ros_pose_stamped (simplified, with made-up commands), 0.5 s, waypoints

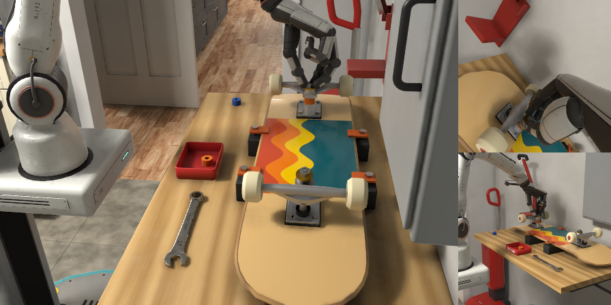R 642 192 141, 5 -21 -98, 98 20 1, 7, tips 22 52 175, 34 79 177, 8 82 178, -14 61 80, -31 60 72. Base. Camera 647 -902 573, -16 85 -50, 99 16 -4
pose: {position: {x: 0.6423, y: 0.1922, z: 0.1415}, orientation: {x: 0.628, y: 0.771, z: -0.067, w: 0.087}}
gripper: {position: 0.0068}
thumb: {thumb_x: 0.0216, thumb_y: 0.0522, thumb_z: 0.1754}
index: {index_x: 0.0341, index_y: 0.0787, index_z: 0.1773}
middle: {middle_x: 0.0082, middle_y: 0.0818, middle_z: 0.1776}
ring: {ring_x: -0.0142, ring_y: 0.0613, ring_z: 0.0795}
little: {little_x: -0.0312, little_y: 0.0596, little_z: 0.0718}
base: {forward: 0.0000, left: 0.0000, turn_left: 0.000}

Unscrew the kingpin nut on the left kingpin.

pose: {position: {x: 0.6434, y: 0.1909, z: 0.1397}, orientation: {x: 0.449, y: 0.889, z: -0.070, w: 0.059}}
gripper: {position: 0.0000}
thumb: {thumb_x: 0.0228, thumb_y: 0.0744, thumb_z: 0.1673}
index: {index_x: 0.0313, index_y: 0.0698, index_z: 0.1734}
middle: {middle_x: 0.0082, middle_y: 0.0691, middle_z: 0.1707}
ring: {ring_x: -0.0144, ring_y: 0.0617, ring_z: 0.0793}
little: {little_x: -0.0303, little_y: 0.0588, little_z: 0.0726}
base: {forward: -0.0001, left: 0.0000, turn_left: 0.000}
